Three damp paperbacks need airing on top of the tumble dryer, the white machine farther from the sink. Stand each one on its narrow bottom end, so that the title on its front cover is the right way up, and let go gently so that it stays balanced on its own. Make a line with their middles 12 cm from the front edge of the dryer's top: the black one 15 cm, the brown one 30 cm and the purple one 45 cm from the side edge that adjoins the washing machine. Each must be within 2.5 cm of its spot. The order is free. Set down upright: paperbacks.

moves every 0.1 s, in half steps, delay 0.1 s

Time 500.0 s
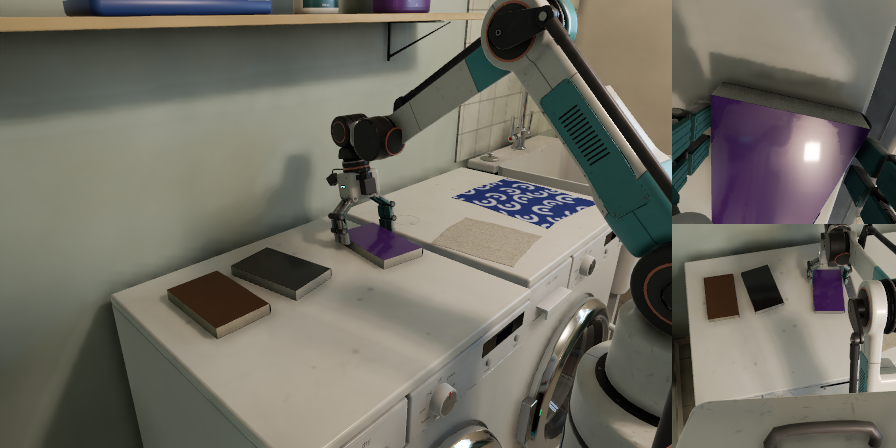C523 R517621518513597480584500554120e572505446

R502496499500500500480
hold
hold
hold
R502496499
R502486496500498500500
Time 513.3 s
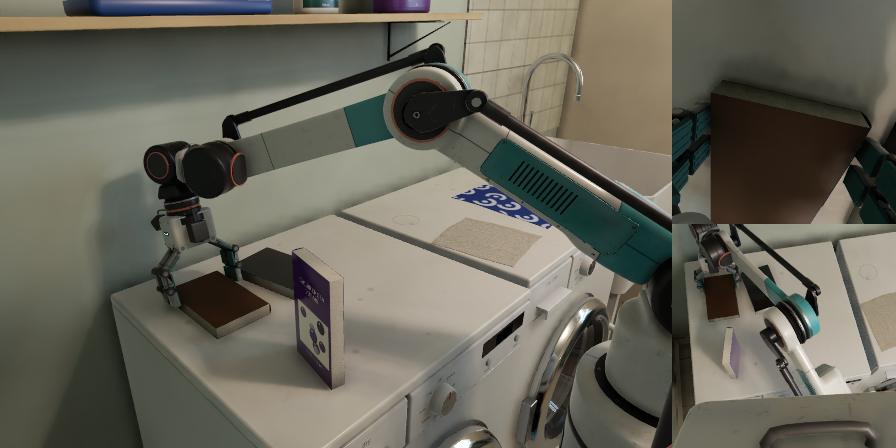C523 R435621456517597482573500569114e533528422

hold
hold
R503494500
R504484499501498502500
R509468498501496504500
R518452493502492509500
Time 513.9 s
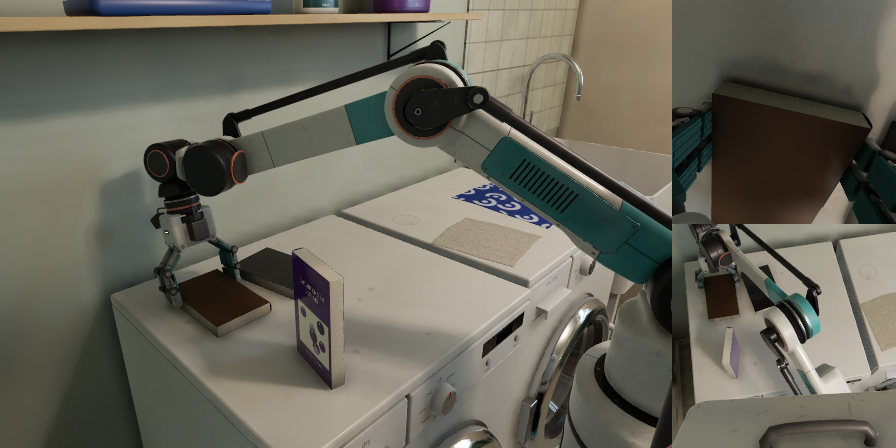C523 R435619456516597483572500569111e534527422

R528444492505488515500
R536442490505484522500
R540442492504480526500
R544446493504478526500
R546450495504478526500
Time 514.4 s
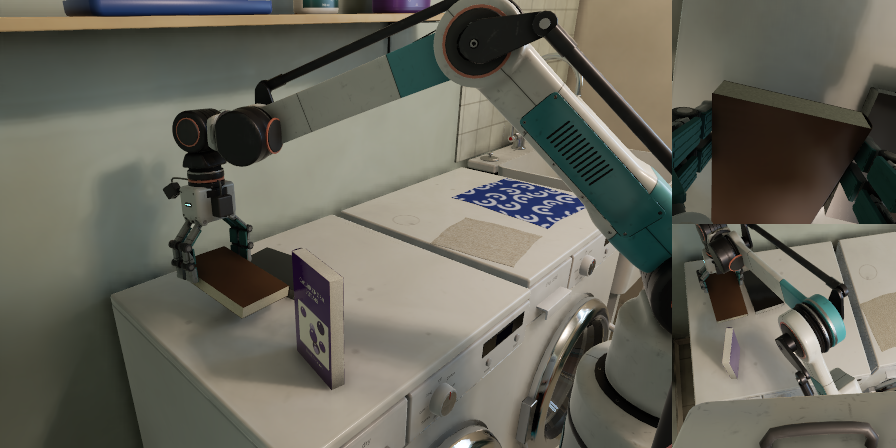C523 R444605454499599489560510579111e548507417

R544454496503478529500
R546458498502478530500
R548460498501478528500
R547462499501478528500
R547466499501478528500
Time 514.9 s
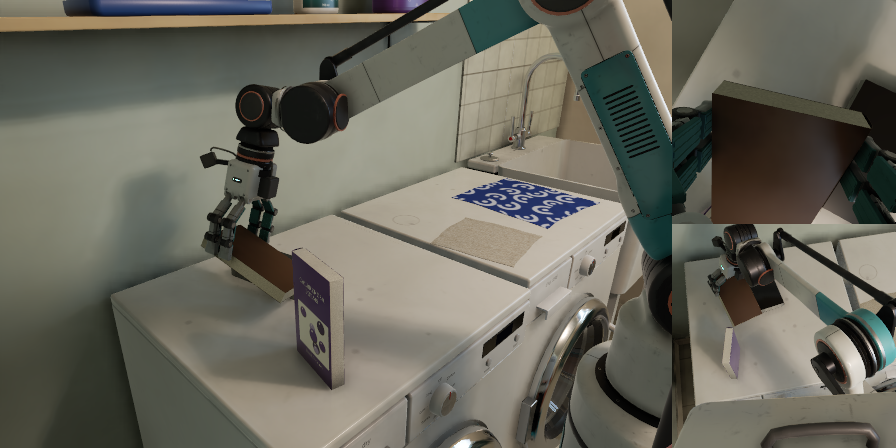C523 R456594453474596489537521590111e569489411

R550468500499478527500
R550468500499478527500
R550470500499478530500
R551472498499478530500
R553474497499478530500
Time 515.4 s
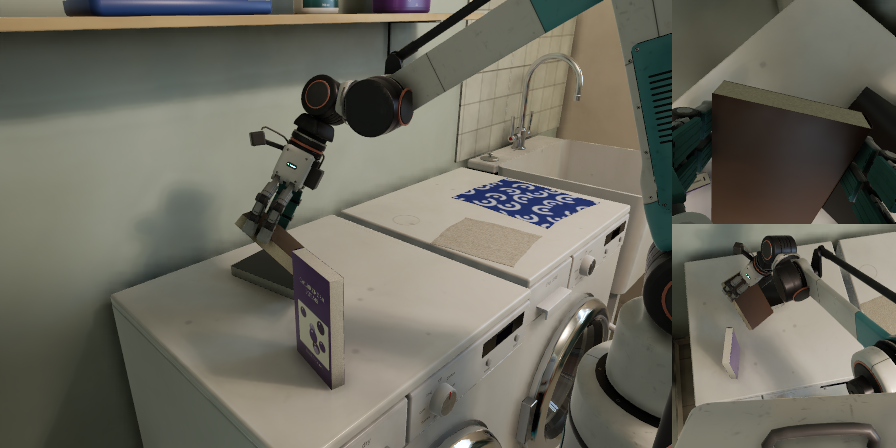C523 R468587453451585481510527596111e587481407

R553476494499478530500
R554478493499480530500
R556480492499480530500
R559482489499480530500
R561484485499480530500
